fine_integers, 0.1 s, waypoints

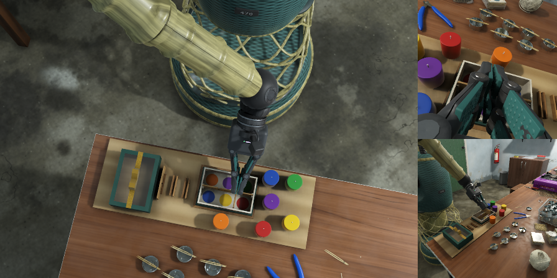R 632 43 81, 80 -3 -60, -3 -100 0, 1. Camera 823 3 1236, -24 -4 -97, -16 99 0
63218,4260,8052,28009,-465,13914,121

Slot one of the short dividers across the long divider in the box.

63255,4247,5698,27972,-355,13869,29
